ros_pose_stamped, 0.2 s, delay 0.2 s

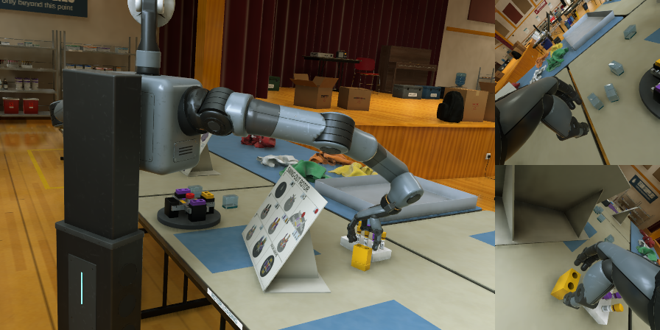R 468 -526 888, 0 0 -100, 22 97 0, 61, tips 17 8 123, 27 86 124, 6 85 124, -13 40 66. L 590 362 1003, 0 0 -100, -89 46 0, 39, tips 17 -19 124, 26 -75 125, 6 -75 124, -13 -40 66. Base. Camera -921 -908 1425, 84 50 -23, 52 -85 8
right_pose: {position: {x: 0.4679, y: -0.5261, z: 0.8878}, orientation: {x: -0.112, y: -0.994, z: -0.002, w: 0.001}}
right_gripper: {position: 0.0607}
right_thumb: {thumb_x: 0.0171, thumb_y: 0.0083, thumb_z: 0.1235}
right_index: {index_x: 0.0271, index_y: 0.0856, index_z: 0.1243}
right_middle: {middle_x: 0.0056, middle_y: 0.0853, middle_z: 0.1243}
right_ring: {ring_x: -0.0131, ring_y: 0.0405, ring_z: 0.0665}
left_pose: {position: {x: 0.5903, y: 0.3616, z: 1.0026}, orientation: {x: 0.518, y: -0.855, z: 0.000, w: 0.001}}
left_gripper: {position: 0.0389}
left_thumb: {thumb_x: 0.0167, thumb_y: -0.0191, thumb_z: 0.1235}
left_index: {index_x: 0.0260, index_y: -0.0745, index_z: 0.1248}
left_middle: {middle_x: 0.0056, middle_y: -0.0746, middle_z: 0.1244}
left_ring: {ring_x: -0.0131, ring_y: -0.0401, ring_z: 0.0662}
base: {forward: 0.0000, left: 0.0000, turn_left: 0.000}

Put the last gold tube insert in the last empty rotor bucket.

right_pose: {position: {x: 0.4684, y: -0.5256, z: 0.8707}, orientation: {x: -0.112, y: -0.994, z: -0.001, w: 0.000}}
right_gripper: {position: 0.0609}
right_thumb: {thumb_x: 0.0172, thumb_y: 0.0081, thumb_z: 0.1234}
right_index: {index_x: 0.0274, index_y: 0.0857, index_z: 0.1243}
right_middle: {middle_x: 0.0056, middle_y: 0.0855, middle_z: 0.1244}
right_ring: {ring_x: -0.0132, ring_y: 0.0405, ring_z: 0.0665}
left_gripper: {position: 0.0390}
left_thumb: {thumb_x: 0.0166, thumb_y: -0.0194, thumb_z: 0.1235}
left_index: {index_x: 0.0259, index_y: -0.0744, index_z: 0.1248}
left_middle: {middle_x: 0.0056, middle_y: -0.0752, middle_z: 0.1244}
left_ring: {ring_x: -0.0134, ring_y: -0.0409, ring_z: 0.0655}
